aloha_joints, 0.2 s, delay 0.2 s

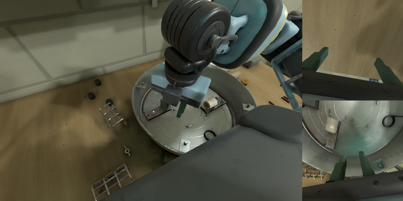R joints 121 45 -72 136 -76 102 -33, 340 -170 129, 1 0 -100, -82 -57 0, 31. L joints 42 101 3 128 108 -96 38, 342 412 149, 0 -1 -100, 0 -100 1, 110. Torso joints 378. Base. Head -26 52. Camera 192 -33 413, 56 -27 -78, -43 -90 0
[0.731, 1.755, 0.053, 2.234, 1.893, -1.670, 0.666, 1.00, 2.111, 0.793, -1.265, 2.376, -1.321, 1.784, -0.570, 0.28, 0.378, 0.000, 0.000, 0.000, -0.449, 0.902]

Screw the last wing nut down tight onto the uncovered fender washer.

[0.731, 1.750, 0.048, 2.234, 1.889, -1.670, 0.666, 1.00, 2.173, 0.524, -1.315, 2.273, -1.318, 1.746, -1.001, 0.28, 0.379, 0.000, 0.000, 0.000, -0.447, 0.902]
